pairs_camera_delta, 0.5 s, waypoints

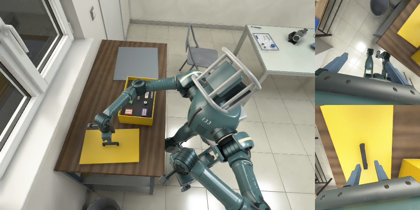R -291 198 1076, -4 58 82, -15 -81 56, 39. L 85 299 753, -4 57 82, -36 -77 52, 110. Base. Camera 1107, 4 -57 -82

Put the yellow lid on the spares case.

R: position x=-8 y=+28 z=+14 rotation rx=-0.3 ry=+2.8 rz=+4.6 | L: position x=+0 y=+1 z=+0 | base forward=+0 left=+0 turn_left=+0.0
